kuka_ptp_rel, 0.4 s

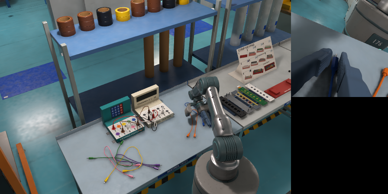R joints 29 68 74 -15 102 -21, 384 -271 20, -89 20 -42, 14 98 17, 17. Torso joints 204. Base. Camera -483 817 1347, 65 -42 -63, -56 -82 -3

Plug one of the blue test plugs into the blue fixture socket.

PTP_REL {A1 -0.10, A2 0.00, A3 0.15, A4 -0.11, A5 -0.10, A6 0.23}
GRIP(0.0)
